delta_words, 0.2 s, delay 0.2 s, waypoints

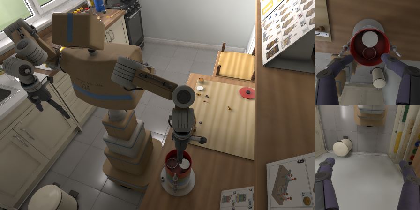R -497 565 498, 0 100 0, 95 0 -33, 126, tips 0 -74 146, 0 74 147. L 50 685 348, 0 100 0, -21 0 -98, 55, tips 0 36 146, 0 -36 146. Base. Camera 957, -5 74 67, 100 7 0

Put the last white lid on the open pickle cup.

R away 1 tipaway 0 L right 28 up 2 away 60 ccw 17 open 5t500502500i500498500 B501500500
